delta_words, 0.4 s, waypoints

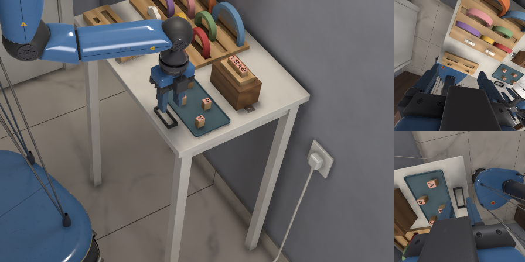R 39 1172 1107, -1 100 0, -84 0 -55, 34. L -79 988 1487, 0 100 0, 73 0 -68, 94. Base. Camera 1243, 7 75 66, 100 -9 0

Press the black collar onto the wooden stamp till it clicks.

R down 5 tipaway 0 L right 0 B500500500
